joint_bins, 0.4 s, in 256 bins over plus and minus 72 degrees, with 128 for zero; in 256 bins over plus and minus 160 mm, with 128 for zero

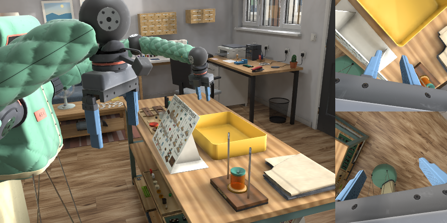R joints 149 81 -120 101 -76 116 -134, 587 -653 520, 0 0 -100, -43 -90 0, 110. L joints 109 42 -104 98 -88 90 -73, 837 224 321, 13 17 -98, 79 -61 0, 38. Torso joints 649. Base. Camera 707 -1216 742, -3 95 -32, 100 2 -5

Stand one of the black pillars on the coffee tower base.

128 128 128 128 128 128 128 255 132 144 124 139 118 128 120 89 127 128 128 128
